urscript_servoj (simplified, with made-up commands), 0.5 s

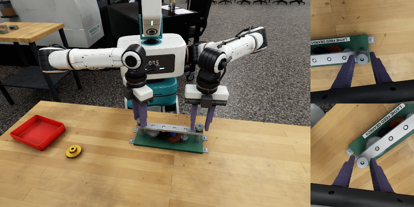R joints 116 27 -92 98 -65 96 -44, 414 -86 96, 0 0 -100, 90 44 0, 40. L joints 122 27 -106 86 118 -92 42, 479 129 96, 0 0 -100, 24 97 0, 40. Torso joints 216. Base. Camera 923 -80 568, -79 8 -61, 12 99 -2
right: servoj([2.0268, 0.4687, -1.6124, 1.7172, -1.1427, 1.6758, -0.7674])
right: rq_move(176)
left: servoj([2.1241, 0.4769, -1.8432, 1.5065, 2.0531, -1.6020, 0.7255])
left: rq_move(176)
set_torso([0.216])
set_base([0.000, 0.000, 0.0000])

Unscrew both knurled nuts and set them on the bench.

right: servoj([2.1637, 0.4518, -1.7821, 1.7171, -1.0394, 1.5644, 0.3615])
left: servoj([2.0204, 0.4947, -1.6936, 1.5031, 1.9593, -1.6889, -0.4164])
set_base([0.000, 0.000, -0.0003])
